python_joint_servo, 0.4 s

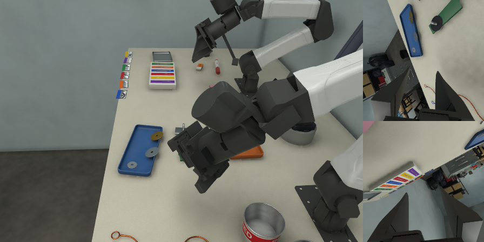R joints -7 -56 148 33 82 13, 284 -295 931, 82 3 -57, 15 95 26, 75. L joints 4 -18 136 23 72 59, 360 193 907, 58 -35 -73, -53 52 -67, 62. Camera 435 634 1309, -10 -81 -57, -100 9 4
right.servo_j([-0.126, -0.969, 2.575, 0.581, 1.438, 0.234])
right.gripper.move(0.075)
left.servo_j([0.062, -0.321, 2.377, 0.398, 1.257, 1.030])
left.gripper.move(0.062)

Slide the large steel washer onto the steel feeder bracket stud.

left.servo_j([0.250, -0.082, 2.143, 0.437, 1.365, 0.766])
